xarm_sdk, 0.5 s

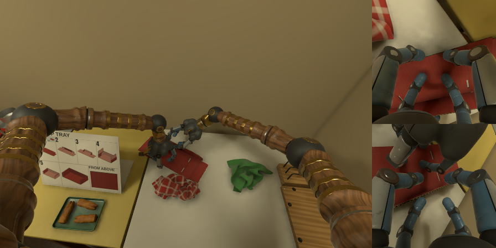R 737 113 80, -10 74 -67, 99 15 1, 62, tips 0 -41 179, 41 0 179, 0 40 179, -38 -1 178. L 645 180 21, -2 2 -100, 0 100 2, 55, tips 0 38 179, 38 0 179, 0 -37 179, -38 -2 178. Base. Camera 114 6 865, 69 5 -72, 8 -100 0
right.set_servo_cartesian([737.0, 112.8, 79.8, 178.8, -47.9, 99.3])
right.set_gripper_position(270)
right.move_thumb(0.0, -41.2, 179.2)
right.move_index(40.7, 0.1, 179.0)
right.move_middle(0.0, 40.4, 179.0)
right.move_ring(-37.6, -0.7, 177.7)
left.set_servo_cartesian([644.6, 179.6, 21.2, 179.0, -1.0, -179.8])
left.set_gripper_position(238)
left.move_thumb(0.0, 37.9, 178.9)
left.move_index(37.7, 0.0, 178.9)
left.move_middle(0.2, -36.5, 178.5)
left.move_ring(-38.0, -2.1, 178.5)
base.move(0.0, 0.0, 0.0)

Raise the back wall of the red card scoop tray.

right.set_servo_cartesian([736.8, 114.4, 77.5, 179.6, -47.9, 98.7])
right.set_gripper_position(271)
right.move_thumb(0.0, -41.1, 179.2)
right.move_index(41.0, 0.0, 179.1)
right.move_middle(0.0, 41.1, 179.3)
right.move_ring(-34.3, -5.7, 177.1)
left.set_servo_cartesian([646.5, 180.2, 19.7, 179.0, -1.1, -179.8])
left.set_gripper_position(300)
left.move_thumb(0.0, 38.0, 178.9)
left.move_index(37.5, 0.0, 179.0)
left.move_middle(-9.8, -50.5, 183.5)
left.move_ring(-50.9, -7.8, 183.6)
base.move(0.0, 0.1, 0.0)
